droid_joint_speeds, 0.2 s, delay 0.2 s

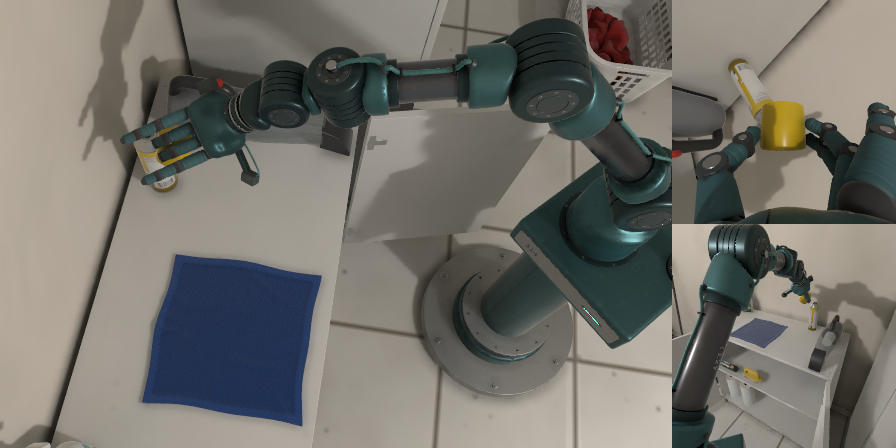R joints 37 38 73 4 23 -44, 676 -521 1064, 54 -48 -69, 84 21 51, 53, tips 0 -38 145, 35 95 135, 12 33 147, -12 33 146, -35 95 135. Camera 856 37 2024, -29 -27 -92, -80 60 7

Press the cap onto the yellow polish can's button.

[0.14, 0.29, -0.55, -0.14, 0.21, -1.33, 0.70, 0.000, 0.000, 0.000, 0.000, 0.000, 0.000, 0.000, 0.000, 0.000, 0.000, 0.000, 0.000, 0.000, 0.000, 0.000]
